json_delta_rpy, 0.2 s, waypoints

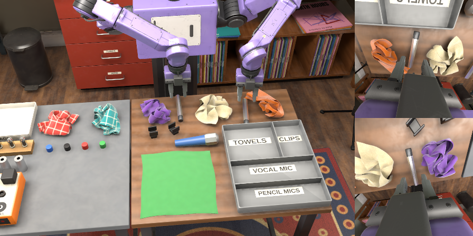R 366 -15 90, -1 0 -100, 0 -100 0, 40. L 418 242 92, 0 0 -100, -13 -99 0, 45. Base. Camera 1541 -81 1177, -69 4 -72, 8 100 -2

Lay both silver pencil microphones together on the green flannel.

{"right": {"position": {"x": 2.3, "y": 3.8, "z": -12.0}, "rotation": {"roll": 0.1, "pitch": -0.5, "yaw": 0.1}}, "left": {"position": {"x": -3.8, "y": 2.3, "z": -4.0}, "rotation": {"roll": 0.1, "pitch": 0.1, "yaw": -0.1}}, "base": {"forward": 0.1, "left": 0.0, "turn_left": 0.0}}
